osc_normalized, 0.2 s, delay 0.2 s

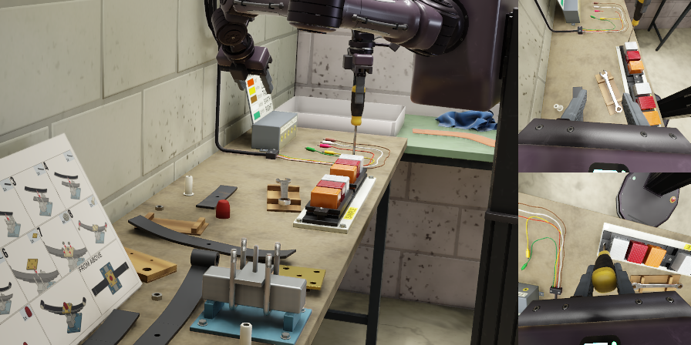R 361 -250 230, 0 0 -100, -47 88 0, 31. L 480 147 298, 0 -71 -71, -100 0 -1, 58. Base. Camera -347 1937 609, 40 -88 -25, -91 -42 5

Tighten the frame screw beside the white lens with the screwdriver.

[0.002, -0.001, 0.000, 0.000, 0.001, -0.013, 0.56, 0.000, 0.000, 0.000, 0.000, 0.000, 0.000, -0.05, 0.000, 0.000, 0.000]
